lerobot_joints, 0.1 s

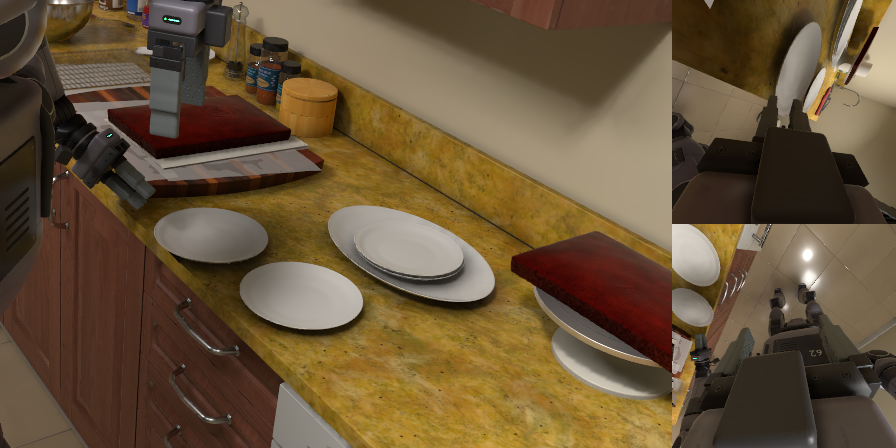R joints 154 -7 -116 58 -20 103 -123, 339 34 424, 0 0 -100, 0 -100 0, 94. L joints 38 135 -117 119 -132 -48 -71, 155 520 59, 84 -15 -53, 52 -10 85, 20. Torso joints 420. Camera 569 -841 766, -4 89 -45, 98 12 14
{"right_j1.pos": 154.3, "right_j2.pos": -7.4, "right_j3.pos": -116.3, "right_j4.pos": 58.0, "right_j5.pos": -20.2, "right_j6.pos": 102.8, "right_j7.pos": -122.6, "right_grip.pos": 100, "left_j1.pos": 37.7, "left_j2.pos": 134.9, "left_j3.pos": -117.2, "left_j4.pos": 119.1, "left_j5.pos": -132.0, "left_j6.pos": -48.4, "left_j7.pos": -71.5, "left_grip.pos": 22, "t1.pos": 419.8}

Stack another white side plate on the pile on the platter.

{"right_j1.pos": 154.3, "right_j2.pos": -7.4, "right_j3.pos": -116.3, "right_j4.pos": 58.0, "right_j5.pos": -20.2, "right_j6.pos": 102.8, "right_j7.pos": -122.6, "right_grip.pos": 100, "left_j1.pos": 40.0, "left_j2.pos": 130.8, "left_j3.pos": -118.3, "left_j4.pos": 117.6, "left_j5.pos": -130.4, "left_j6.pos": -46.1, "left_j7.pos": -73.5, "left_grip.pos": 22, "t1.pos": 419.8}
